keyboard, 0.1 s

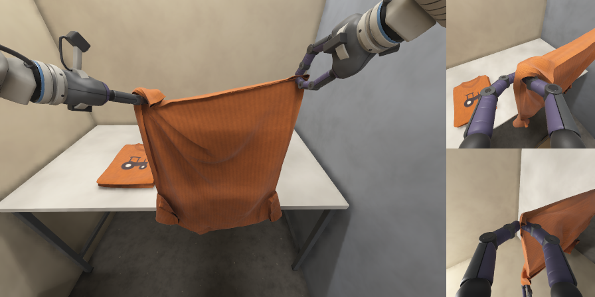R 180 89 412, -24 56 79, 3 82 -57, 0, tips 0 -7 147, 0 8 148. L -200 138 392, 41 43 81, 89 0 -45, 0, tips 0 7 147, 0 -10 148. Base. Head -3 35. Camera 1426, 0 58 81, 100 0 0

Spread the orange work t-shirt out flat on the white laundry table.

R> f9 L> d1 f9
